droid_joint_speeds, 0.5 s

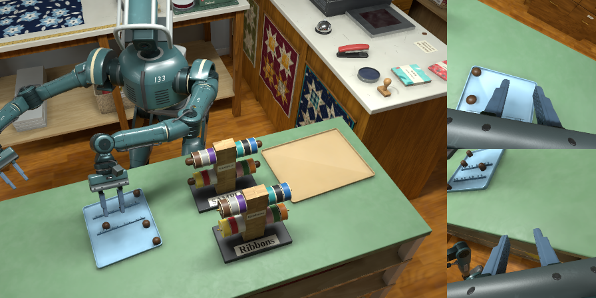R joints 54 62 -38 74 -67 77 -52, 555 -359 60, 35 69 -63, 83 -54 -13, 39. L joints 101 5 -82 53 -123 90 84, 681 83 183, 58 25 -78, 58 -79 18, 39. Torso joints 240. Base. Camera 1316 560 1219, -67 -14 -73, -20 98 -1

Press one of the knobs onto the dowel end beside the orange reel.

[0.03, -0.03, -0.01, -0.07, -0.01, 0.03, -0.05, 0.65, -0.24, -0.22, -0.33, 0.25, -0.30, 0.06, 0.38, 0.65, 0.000, 0.000, 0.000, 0.000]
